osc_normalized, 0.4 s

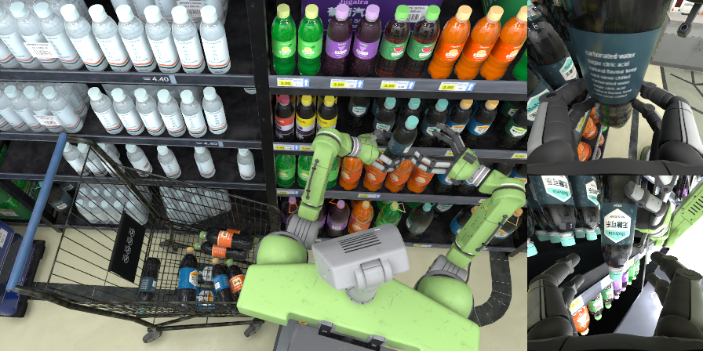R 534 -120 1283, 44 90 0, -90 44 2, 101, tips 18 -58 147, 18 59 147, -18 58 147, -18 -59 147. L 554 -50 1167, 34 -83 -44, -92 -38 1, 52, tips 18 32 146, 18 -36 146, -18 -38 146, -18 34 146. Base. Camera -250 86 2432, 43 17 -88, 27 -96 -5

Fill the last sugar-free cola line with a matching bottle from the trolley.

[-0.006, 0.012, 0.001, 0.000, 0.000, 0.000, -0.61, 0.000, 0.000, 0.000, 0.000, 0.000, 0.000, 0.000, 0.000, 0.000, 0.000, 0.000, 0.000, -0.003, 0.006, -0.005, 0.000, 0.000, 0.000, 0.41, 0.000, 0.000, 0.000, 0.000, 0.000, 0.000, 0.000, 0.000, 0.000, 0.000, 0.000, 0.000, 0.000, 0.000, 0.000]
